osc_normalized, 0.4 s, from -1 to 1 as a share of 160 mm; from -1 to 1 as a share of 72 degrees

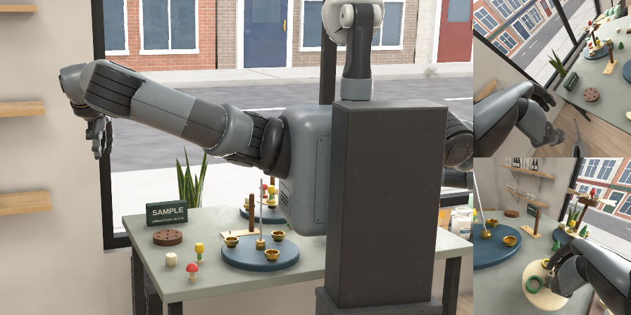R 512 -124 64, -15 37 -92, 83 55 8, 9, tips 17 35 122, 25 63 124, 6 58 125, -13 40 59. L 459 528 312, 0 0 -100, -96 27 0, 48, tips 17 -15 124, 26 -79 125, 6 -79 125, -13 -40 67. Base. Camera -1097 447 670, 96 -17 -24, -17 -98 1

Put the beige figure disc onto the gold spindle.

[-0.147, 0.266, 0.580, 0.002, 0.004, -0.232, 1.00, 0.003, 0.021, -0.008, 0.001, -0.012, -0.008, 0.000, -0.009, -0.004, -0.001, 0.010, -0.011, -0.002, 0.003, 0.000, 0.000, 0.000, 0.000, 0.00, 0.000, 0.000, 0.000, 0.000, 0.000, 0.000, 0.000, 0.000, 0.000, 0.000, 0.000, 0.000, 0.000, 0.000, 0.000]
